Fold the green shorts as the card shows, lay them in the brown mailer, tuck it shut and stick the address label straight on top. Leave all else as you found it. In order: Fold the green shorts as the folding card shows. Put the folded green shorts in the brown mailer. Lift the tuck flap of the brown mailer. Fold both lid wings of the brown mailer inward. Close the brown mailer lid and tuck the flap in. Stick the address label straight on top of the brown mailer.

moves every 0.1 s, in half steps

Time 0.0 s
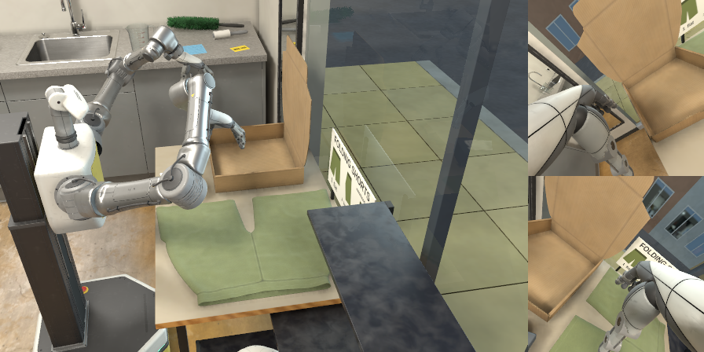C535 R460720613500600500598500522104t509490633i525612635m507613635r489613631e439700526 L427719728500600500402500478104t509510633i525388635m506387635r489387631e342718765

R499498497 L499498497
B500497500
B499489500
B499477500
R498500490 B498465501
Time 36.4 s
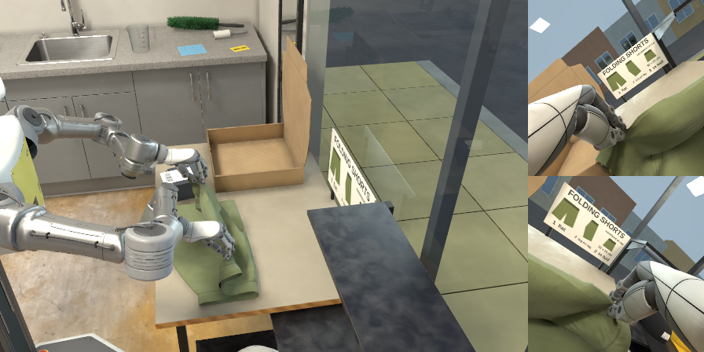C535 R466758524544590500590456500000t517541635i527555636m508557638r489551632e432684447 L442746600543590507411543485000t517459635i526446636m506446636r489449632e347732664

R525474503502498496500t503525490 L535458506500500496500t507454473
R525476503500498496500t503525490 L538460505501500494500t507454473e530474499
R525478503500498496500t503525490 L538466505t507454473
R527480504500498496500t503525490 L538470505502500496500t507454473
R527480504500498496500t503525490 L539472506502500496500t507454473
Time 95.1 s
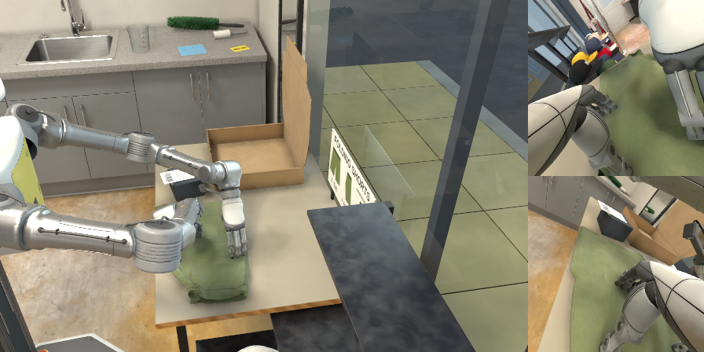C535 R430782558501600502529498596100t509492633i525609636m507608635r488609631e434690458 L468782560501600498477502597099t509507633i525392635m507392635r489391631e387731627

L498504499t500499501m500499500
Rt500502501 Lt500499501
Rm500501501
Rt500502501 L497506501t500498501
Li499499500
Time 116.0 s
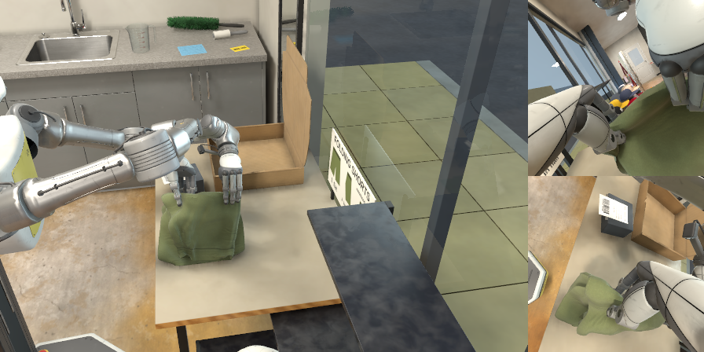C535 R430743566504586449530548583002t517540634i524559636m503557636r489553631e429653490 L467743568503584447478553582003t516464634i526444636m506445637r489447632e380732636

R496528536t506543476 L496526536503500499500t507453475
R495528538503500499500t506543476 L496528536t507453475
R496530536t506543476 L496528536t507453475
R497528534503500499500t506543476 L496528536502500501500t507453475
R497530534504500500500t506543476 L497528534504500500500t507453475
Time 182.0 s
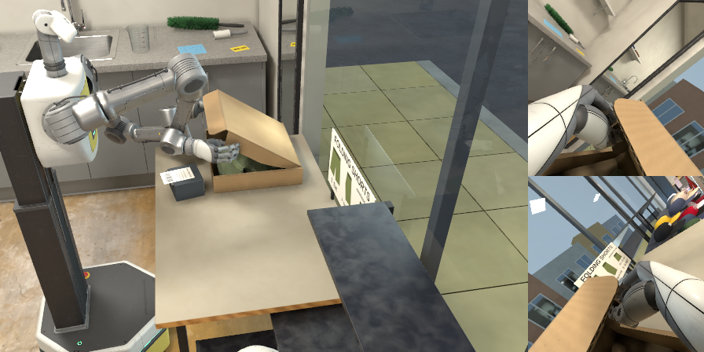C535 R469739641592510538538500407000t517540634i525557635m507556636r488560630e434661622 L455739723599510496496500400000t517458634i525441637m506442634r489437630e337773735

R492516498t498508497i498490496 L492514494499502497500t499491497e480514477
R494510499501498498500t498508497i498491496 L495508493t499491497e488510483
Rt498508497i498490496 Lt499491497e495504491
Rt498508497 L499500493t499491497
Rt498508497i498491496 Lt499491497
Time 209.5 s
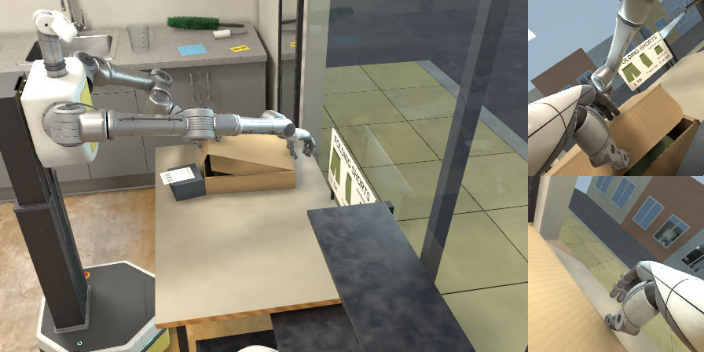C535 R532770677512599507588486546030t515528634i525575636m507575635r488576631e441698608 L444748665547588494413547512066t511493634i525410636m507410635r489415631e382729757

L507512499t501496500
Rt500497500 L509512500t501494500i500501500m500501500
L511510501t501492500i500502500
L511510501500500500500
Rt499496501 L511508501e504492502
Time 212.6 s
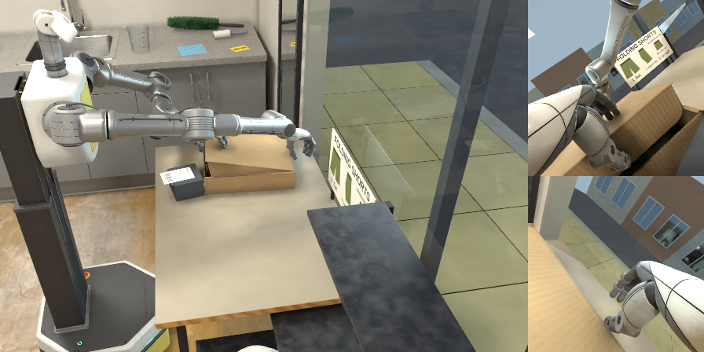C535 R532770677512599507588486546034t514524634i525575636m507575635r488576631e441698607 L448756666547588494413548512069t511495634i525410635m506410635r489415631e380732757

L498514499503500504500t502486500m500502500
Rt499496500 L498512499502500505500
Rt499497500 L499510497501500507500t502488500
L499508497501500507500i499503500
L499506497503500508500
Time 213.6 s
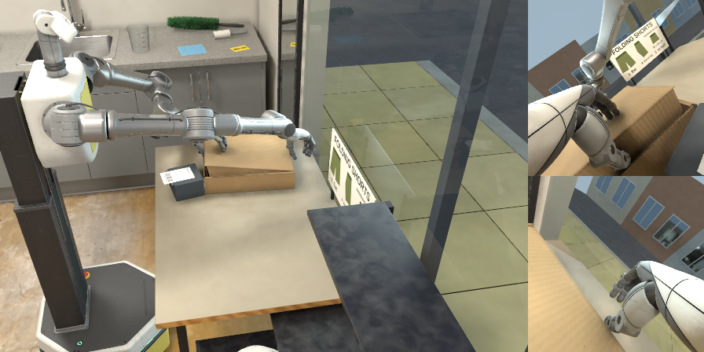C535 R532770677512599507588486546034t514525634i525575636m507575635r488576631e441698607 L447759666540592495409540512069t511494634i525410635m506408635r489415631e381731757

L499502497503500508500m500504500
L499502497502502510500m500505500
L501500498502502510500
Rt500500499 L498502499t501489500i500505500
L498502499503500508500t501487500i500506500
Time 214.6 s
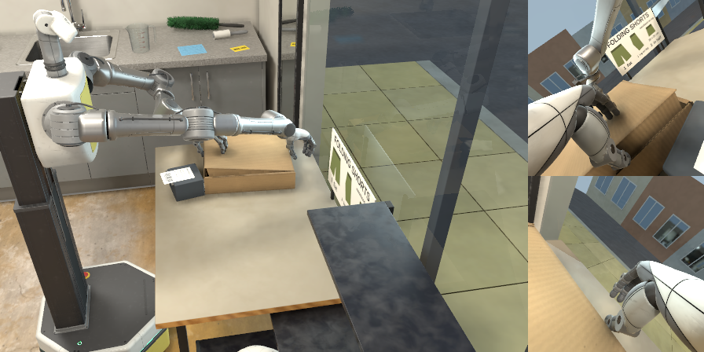C535 R532770677512599507588486546032t515526634i525575636m507575635r488576631e441698607 L447760666531595496406531512068t511493634i525409635m506407635r489415631e384729756

L499504497502500510500t501483499
L499504497502500510500t501484499
L499504497503502508500t501484499
L498504499503502508500t501485499
L498504499502502510500t501485499
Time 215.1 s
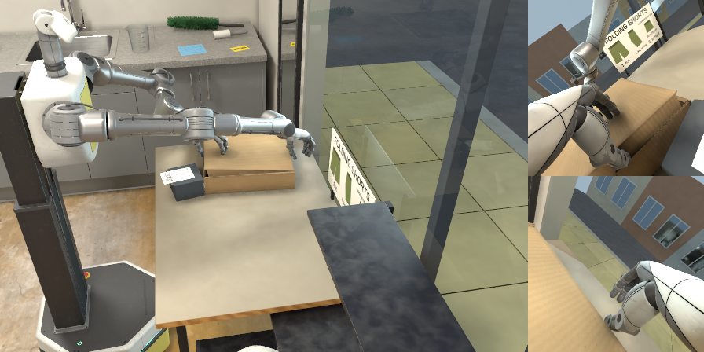C535 R532770677512599507588486546032t515526635i525575636m507575635r488576631e441698608 L446760666526596497404527512068t511493634i525409636m506407635r489415631e385728756

L501502498502502510500t501485499
Rt500500499 L501502498502502510500t501485499
L501502498502500510500t501488500i500505500m501505500
L498504499502500510500t501491500i500503500m501504500e513482497
L499504497502500510500t500493500i500502500m501503500
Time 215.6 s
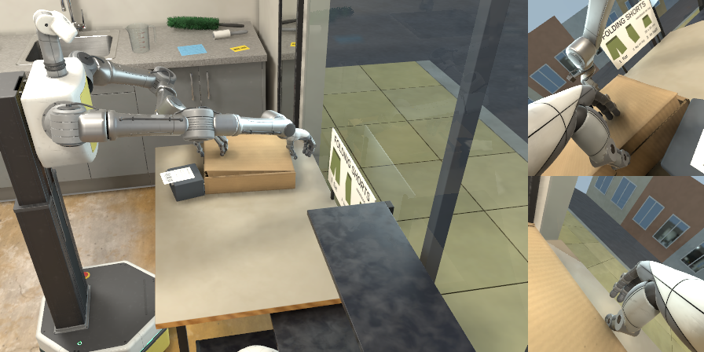C535 R532770677512599507588486546031t515528634i525575636m507575635r488576631e441698608 L446761666521598497403521512066t512492634i525411636m506408635r489415631e386726755

L499502497503502508500t500494500i500501500
L499502497503502508500t500495500m500503500
Rt500498501 L499504497502502510500t500496500
L499504497502500510500
L499502497503500508500
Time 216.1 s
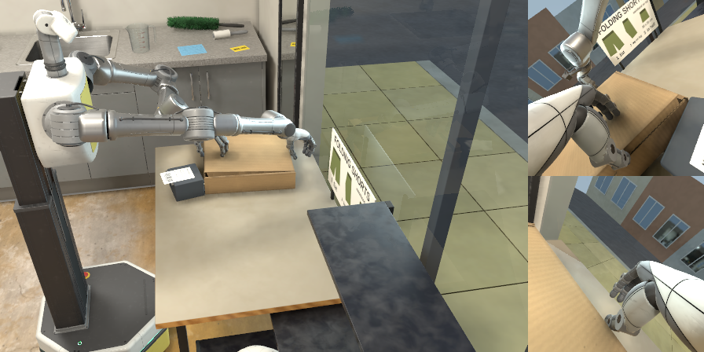C535 R532770677512599507588486546032t515527634i525575636m507575635r488576631e441698608 L446761666515599498402515513067t512492634i525411636m506408635r489415631e388723755

Rt500498500 L498502499501500507500i500501500
L498504499501502507500
L498504499503502508500
L499504497503500508500t500495500
L499504497500500509500
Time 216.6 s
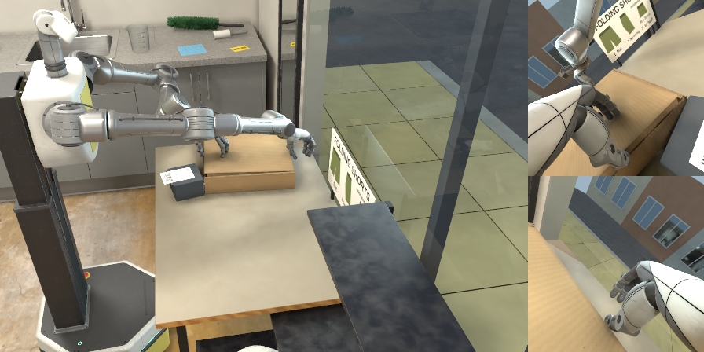C535 R532770677512599507588486546032t515527634i525575636m507575635r488576631e441698608 L446762666510599499401510513066t512492634i525411636m506408635r489415631e390722754

L498502499501500507500
L498502499501500507500t500496500
L498502499501500507500t500497500
L498504499501500507500t500498500i499500500m500502500
L498504499501500507500m500503500
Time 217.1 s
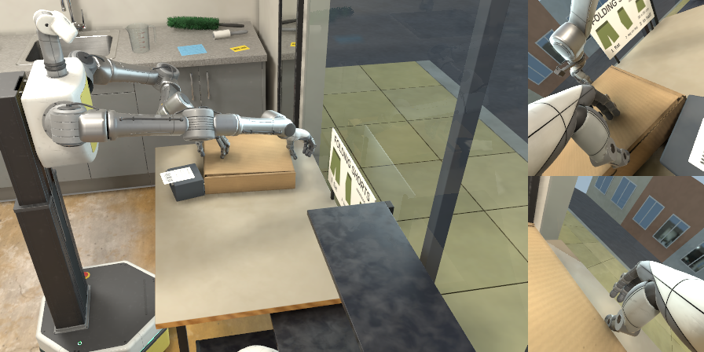C535 R532770677512599507588486546032t515527634i525575636m507575635r488576631e441698608 L446762666505600500401505514064t512490634i525411636m506408635r489415631e391721754

L498502499501500507500
L498502499502500505500i500498500m500501500r500493500
hold
L498502499501500503500t500501500i501497500m500499500r500494500
hold
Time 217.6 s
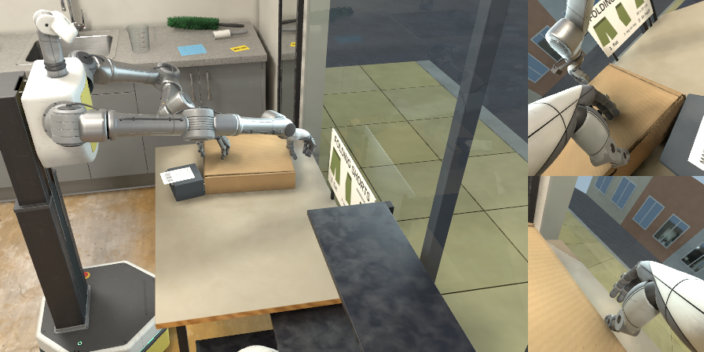C535 R532770677512599507588486546032t515527634i525575636m507575635r488576631e441698607 L446763666502600500401502514064t512489634i525409635m506409635r488408632e391720754

hold
hold
L498498499500500500500
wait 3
Li500501500
hold
L499502497
L499506497
hold
Li500499500
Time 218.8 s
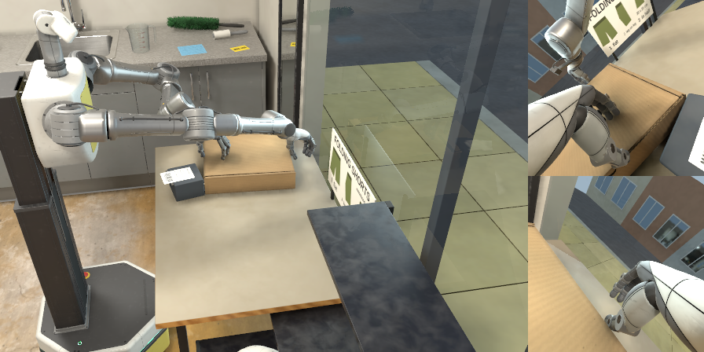C535 R532770677512599507588486546032t515527634i525575636m507575635r488576631e441698607 L446763666502600500401502514065t512490634i525409635m506409635r488408632e391720753

L496502498
L496504498
hold
hold
L498504499
hold
Lm501499501
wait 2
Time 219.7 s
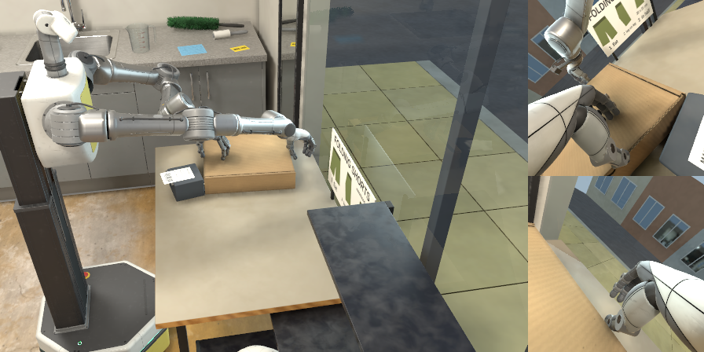C535 R532770677512599507588486546032t515527634i525575636m507575635r488576631e441698607 L446764666502600500401502514065t512490634i525408635m507408635r488408632e391721754

R495484497 L498484499t500497500i500503500m500503500r500503500
R495468497 L497464496500500500500t501494500i500507500m500506500r500507500
R495448496 L497448496501496494500t502491500i500510500m500510500r500510500
R494436495t500501500 L495442496500492487500t502489500i500511500m500511500r500511500
R492432489501502503500 L492444494498486481500t502490500i500511500m500511500r500511500
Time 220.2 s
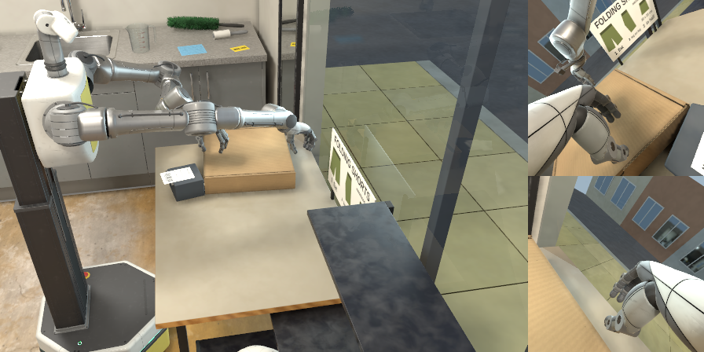C535 R532763677513599507588486546033t514525634i525575636m507575635r488576631e443690605 L446756666505600500401505512051t513483634i525416636m507416635r489416632e393717753

R488434483502504505500 L492452489498484477500t501491500i500505500m500505500r500505500
R486436473502504505500 L493462488499484475500t500498500i500505500m500505500r500504500e513508478
R483438467503502504500 L494470486499484475500t500497500e515508474
R479442461505502504500 L493474483502484474500m500502500
R478446458504504506500 L494478481502486474500t500493499i499505499m500503499
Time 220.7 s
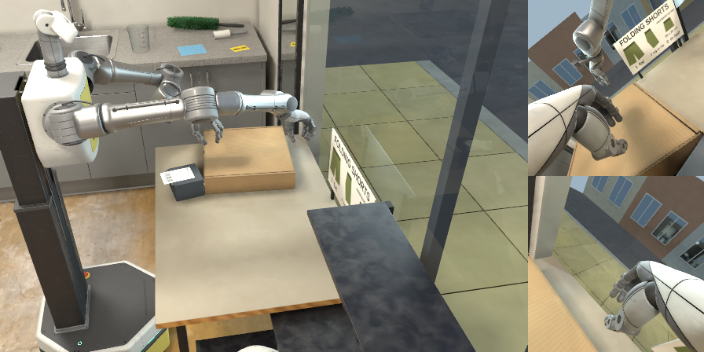C535 R529746671509599509589488543032t515526634i525575636m507575635r488576631e445673594 L446745663529596502404529496031t515473634i525426636m507426635r489425632e396720747

R481452457503502508500 L495482482504486473500t500499500i499500500m499500500
R481458457505500509500 L496486485504488473500i500499500
R481464453506500510500 L495488482504488473500m500499500
R481464448507500508500 L497488479504488473500e520508459
R479466443507498508500 L496490476505488471500e516516454
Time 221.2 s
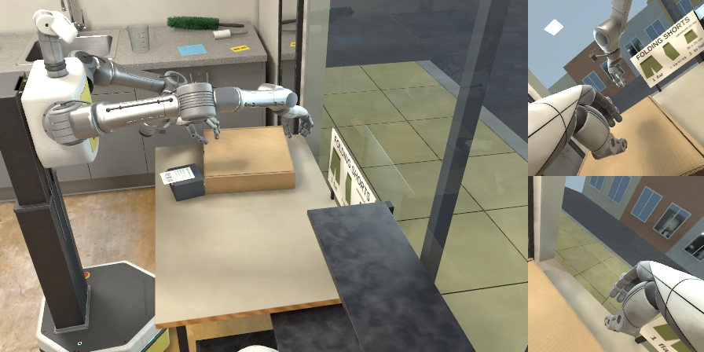C535 R525735659503599513591492542032t515526634i525575636m507575635r488576631e444664578 L446740659551586509415552487030t515472634i525426635m506426635r489425632e401724737

R478470440506498510500 L496492476504488473500e490564448
R479478443505500509500 L497496479505488476500e475582450
R480482450505500507500 L497498483503490479500e476570459
R485486462504500506500 L499500488503494484500e481544471
R489492472503500504500 L499500493502496487500e488526483
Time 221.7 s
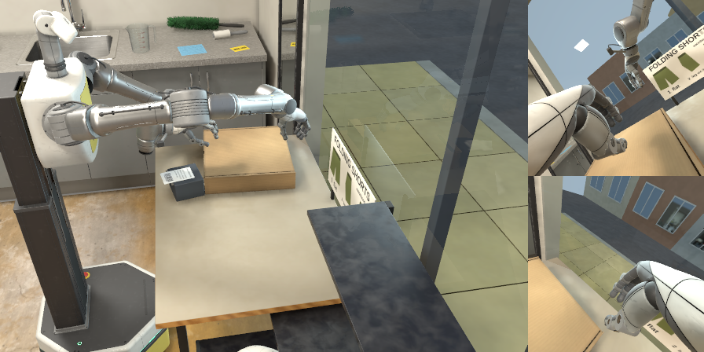C535 R520729645496598518591496542032t515526634i525575636m507575635r488576631e442661562 L446739653566573518429568482030t515472634i525426635m507426635r489425632e398739725

R493496488 L499500497
hold
R496498503499500502500 L496500503500498500500
hold
L497498501500500500500
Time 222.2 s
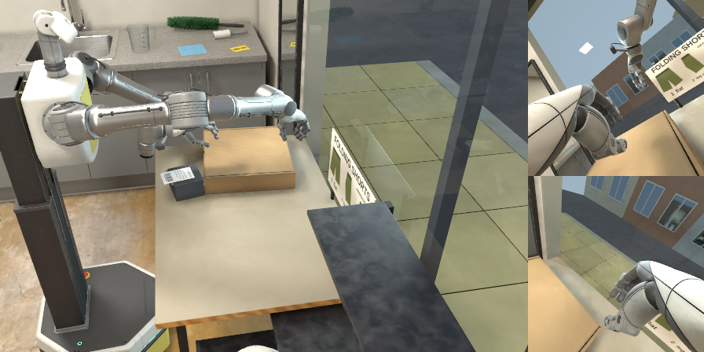C535 R520729643495598519591497542032t515526634i525575636m507575635r488576631e442661560 L447739653568571519431570481030t515472634i525426635m507426635r489425632e397741723

hold
hold
R498498504 L498498504
R500500504
R498500504
hold
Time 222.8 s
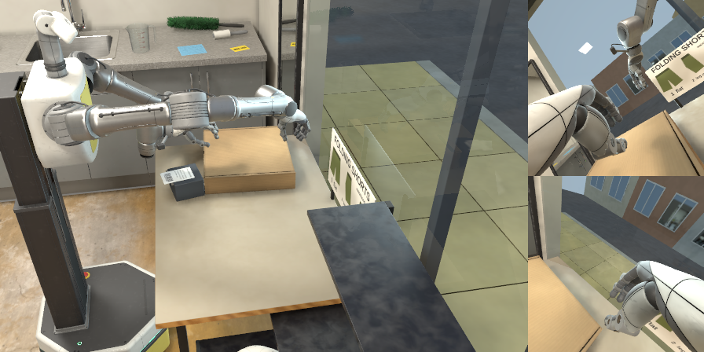C535 R520730644495598519591497542032t515526634i525575636m507575635r488576631e442661561 L447739653568571519431570481030t515472634i525426635m507426635r489425632e397740724

hold
hold
B493500500
B481500500
B466500500
B454500500
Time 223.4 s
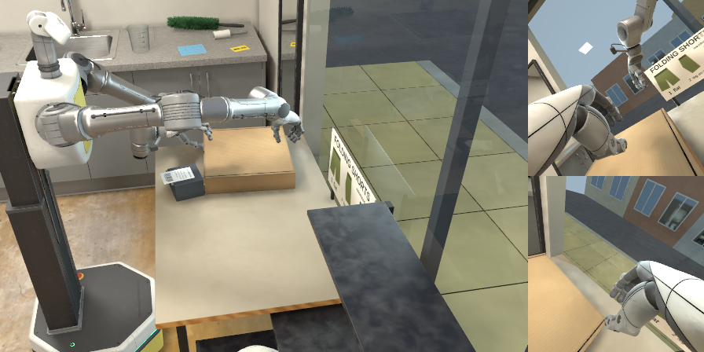C535 R511730642494598519591497542032t515526634i525575636m507575635r488576631e435661559 L438739651567572519431570481030t515472634i525426635m507426635r489425632e390740722

B444500500
B440500500
B439500500
B442500500
B449500500
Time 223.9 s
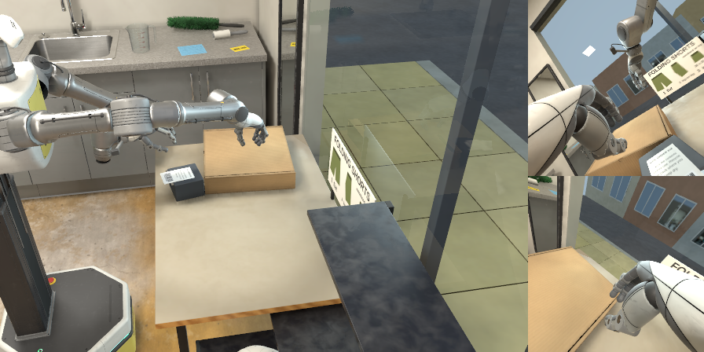C535 R480729635495598519591497542032t515526634i525575636m507575635r488576631e405661553 L407739644568571519431570481030t515472634i525426635m507426635r489425632e360740715

B460500500
B473500500
B488500500
hold
hold
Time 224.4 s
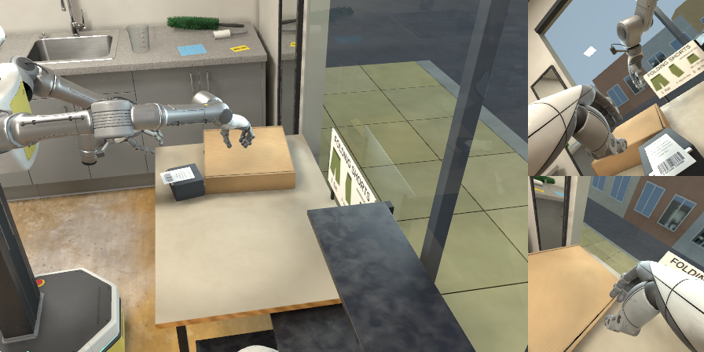C535 R471730633495598519591497542032t515526634i525575636m507575635r488576631e393662551 L398739642568571519431570481030t515472634i525426635m507426635r489425632e348740713

hold
hold
hold
hold
hold
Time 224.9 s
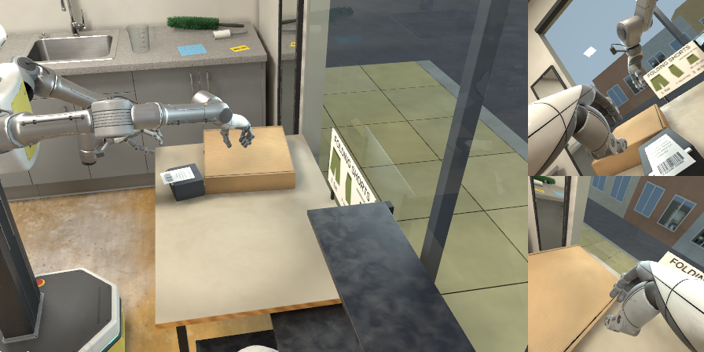C535 R471729632495598519591496542032t515526634i525575636m507575635r488576631e393661550 L397739642568571519431570481030t515472634i525426635m507426635r489425632e348740713

hold
hold
hold
L491506496501500494500
L488516488503498490500e490520488
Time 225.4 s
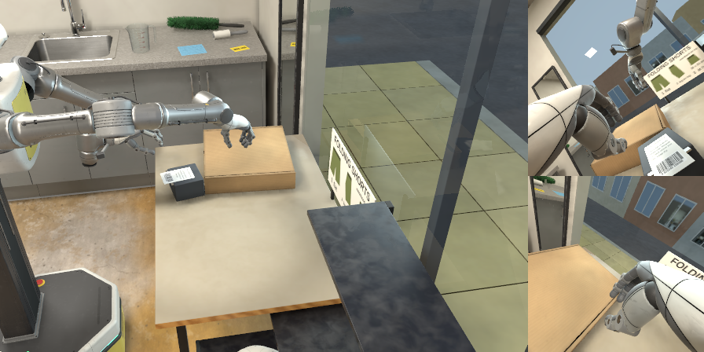C535 R471729633495598519591497542032t515526634i525575636m507575635r488576631e393661550 L397739642569570519432571481030t515472634i525426635m507426635r489425632e348741713

L486526482505496485500e479536479
L485534477506496478500e469548472
L483538476507496477500e464550473
L485540477507496477500e463548475
L490538480507496477500e464544478
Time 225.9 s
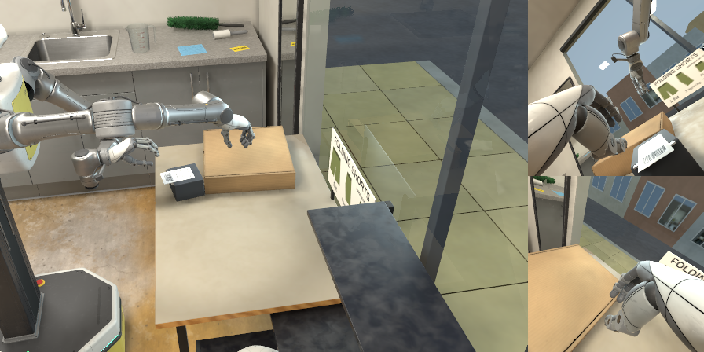C535 R471729633495598519591497542032t515526634i525575636m507575635r488576631e393661550 L394749636580554526449584484030t515472634i525426635m507426635r489425632e341752705

L496538480507496477500e464542478
L500538482506496478500e465538476
L500536482506496478500e465534476
L500536482507496477500e466532474
L501538485507496477500e465530476
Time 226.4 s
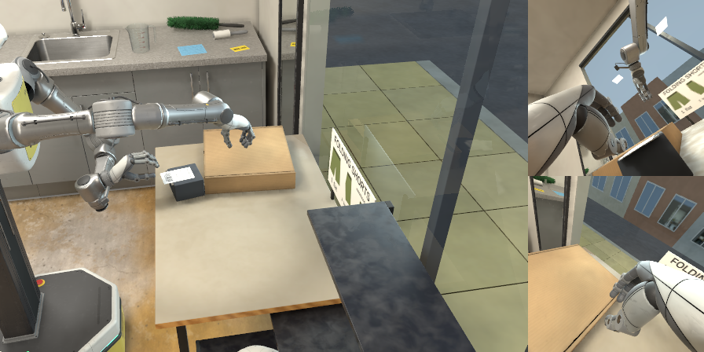C535 R471730633495598519591497542032t515526634i525575636m507575635r488576631e393661550 L395758631588534533469594488030t515472634i525426635m507426635r489425632e331762698

L504542493508498479500e465528481
L507544499508498479500e468524484
L517538506506500483500e475518488
L524528510504500487500e482512491
L527514513e495504497
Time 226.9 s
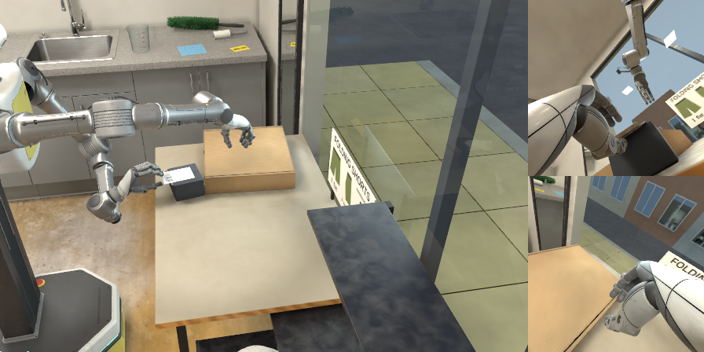C535 R471730633495598519591497542032t515526634i525575636m507575635r488576631e393661550 L400767631591517536484598494030t515472634i525426635m507426635r489425632e324768693

L522504511
L513500506
L503498504
hold
hold
Lt500498500i500502500m500501500r500502500
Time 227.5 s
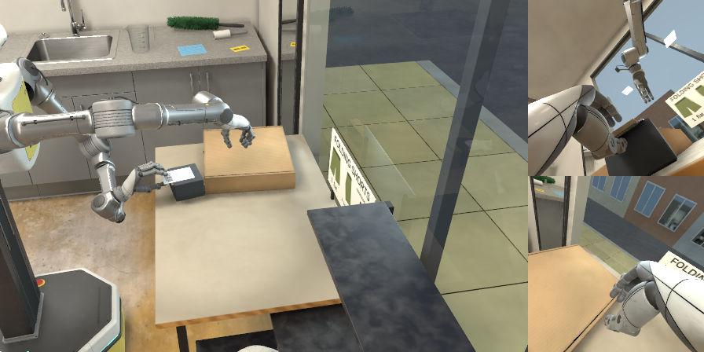C535 R471730633495598519591497542032t515526634i525575636m507575635r488576631e393661550 L403767632592518536484598494030t515472634i525426635m507426635r489425632e324768693

Lt501495500i500505500m500504500r500506500
hold
Lt501496500i500505500m500504500r500506500
Lt501496500i500505500m500504500r500506500
Li500505500m500504500r500506500
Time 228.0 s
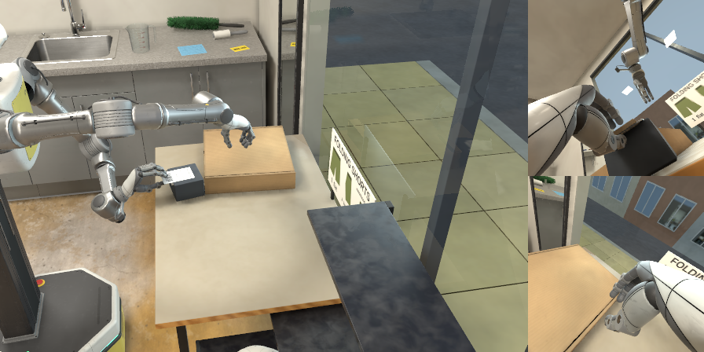C535 R471730633495598519591497542032t515526634i525575636m507575635r488576631e393661550 L403767632592518536484598494017t516466634i525434636m507432635r489434632e324768694

Lt501496500i500505500m500504500r500506500
Lt501496500i500505500m500504500r500506500
Lt501496500i500505500m500504500r500506500
Lt501496500i500506500m500505500r500506500
Lt501496500i500506500m500505500
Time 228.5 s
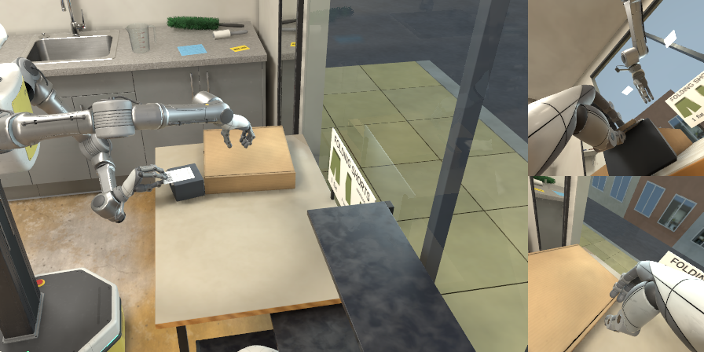C535 R471730633495598519591497542032t515526634i525575636m507575635r488576631e393661550 L403767632592518536484598494005t517461634i525441636m507438635r489442632e324768694

Lt501496500m500505500r500501499
Lt501496500i500501499m500505500
Lt501496500m500504500
Lt500499500i499505499m500500499
Lt500494497i498508498m500502498r500501499
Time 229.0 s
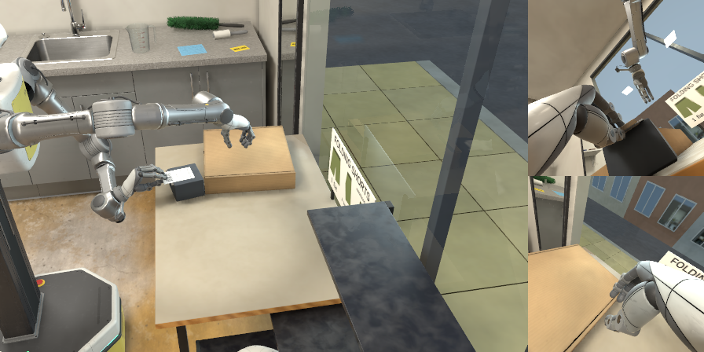C535 R471730633495598519591497542032t515526634i525575636m507575635r488576631e393661550 L402767632592518536484598494000t517457635i525443636m507442635r489443631e324768694

Lt501489495i498511496m500503497r500502499
Lt501484493i497513495m499505498
Lt503474488i496518492m499507497r500503499
L497502501t503470485i495520490m499509496
Lt503470485i496520490r500503499
Lt503470485r500504499
Lt503471486
Lt503471486i496521490
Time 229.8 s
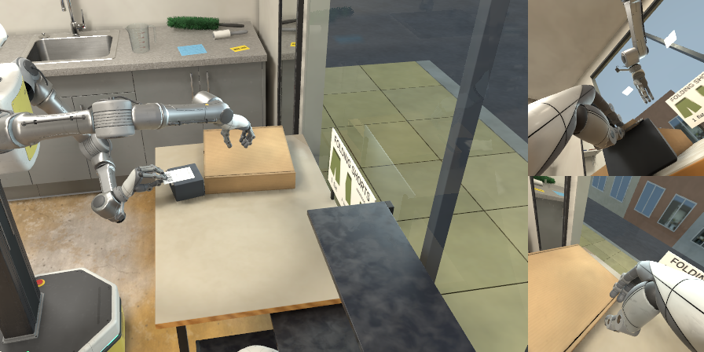C535 R471730633495598519591497542032t515526634i525575636m507575635r488576631e393661550 L403767632592517536484599494000t518455633i524444636m506443635r489444631e324768693

Lt503471486r501505498
Lt502471486
Lt502471486
Lt502471486
Lt502472486
L497498501t502472486
L499496502t502472486
L499492502t502471486
L499490502t502471486
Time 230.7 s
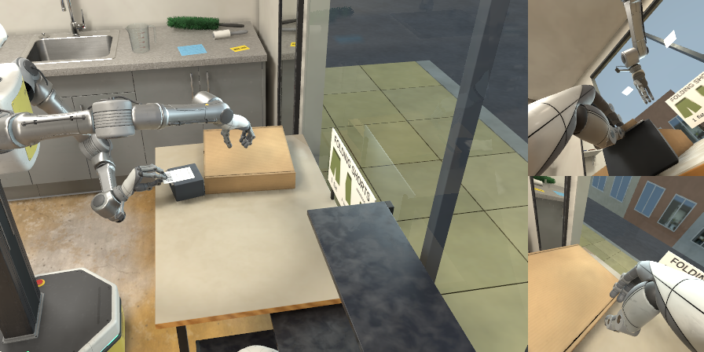C535 R471730633495598519591497542032t515526634i525575636m507575635r488576631e393661550 L403767632592517536484598494000t518455633i524444636m506444635r489444631e324768694

L499488502t502471486
L501488503t502471486
L501488503t502471486i496520491
L501488503t501472486
L501490503t501472486r500502499
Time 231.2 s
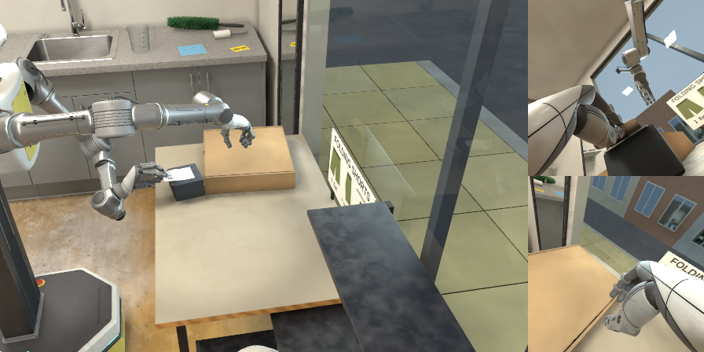C535 R471729632495598519591497542032t515526634i525575636m507575635r488576631e393661550 L403764632592518536484598494000t518455633i525445636m506444635r489446630e325767694

L501492503t501471486
L501492503t501471486
Lt501471486
L497496501t501471485
Lt501472485
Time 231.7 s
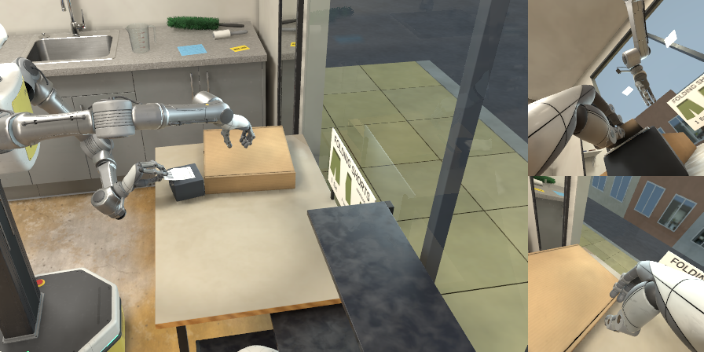C535 R471730633495598519591497542032t515526634i525575636m507575635r488576631e393661550 L403763633592518536484598494000t518455633i525445636m506443635r489447630e326767695

Lt501472485r499500500
Lt501472486r500502499
Lt501472486
L499492502t501472486
L501484503t501472486
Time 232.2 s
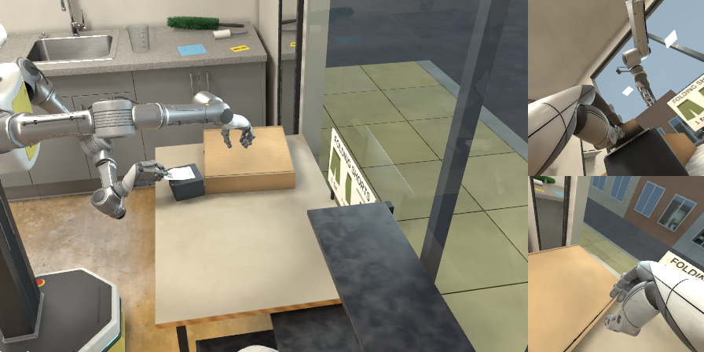C535 R471730633495598519591497542032t515526634i525575636m507575635r488576631e393661550 L404762633592518536484598494000t518455633i525445636m506443635r489448629e326767695

L503474504t500472486m500509495r500501500
L503468504499500502500t500472486
L503466504t500472486
L504466506t500473486r500501500
L504466506497504501500t500473486
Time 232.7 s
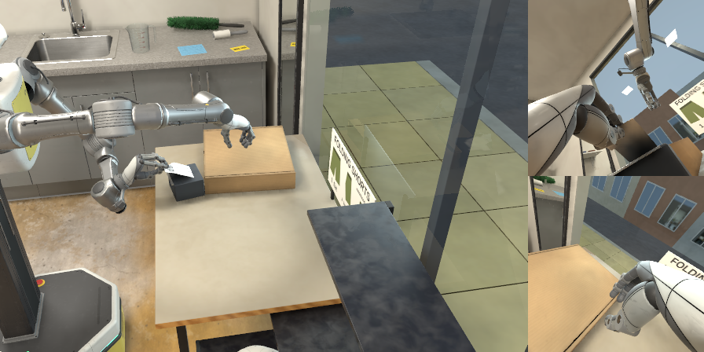C535 R471730633495598519591497542032t515526634i525575636m507575635r488576631e393661550 L405754633591519536482598493000t518455633i525445636m507443635r489449630e328765696

L503466508498506504500t500473487i495519491
L501464512497506505500t500473487e514486525
L502464514497506505500t500473487r500501500
L501466516498508504500t500473487
L500466518498508504500t500473487
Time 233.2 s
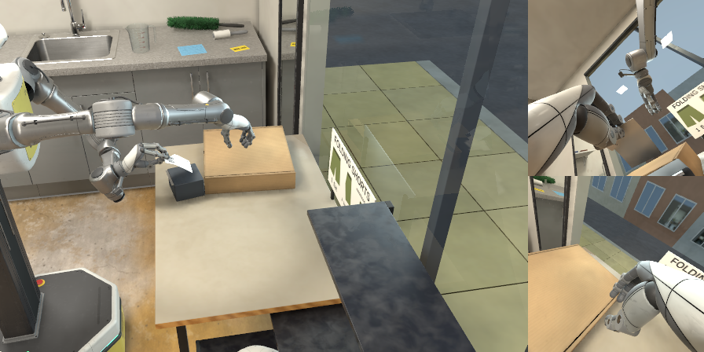C535 R471730633495598519591497542032t515526634i525575636m507575635r488576631e393661550 L406745636593524529477597492000t518455633i526445636m507443635r489450630e330762703

L501468521498506504500t500473487
L502472519498506504500t500473487r500501500
L504474520499508506500t500473487
L503474521499508506500t500473487
L506476525499508506500t500473487
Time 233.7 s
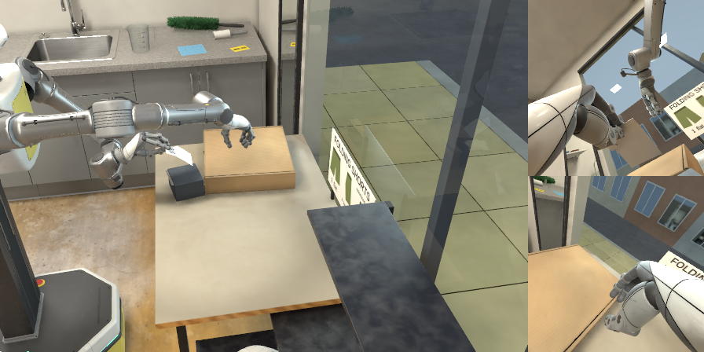C535 R471730633495598519591497542032t515526634i525575636m507575635r488576631e393661550 L407739641593529523472596493000t518455633i526445636m507443635r489451630e331760711

L506478525497508505500t500473487r500501500
L506478528497508505500t500473487e505478540
L507480530499508506500t500473487
L508484529499506506500t500473487r500501500
L507488526499506506500t500473487
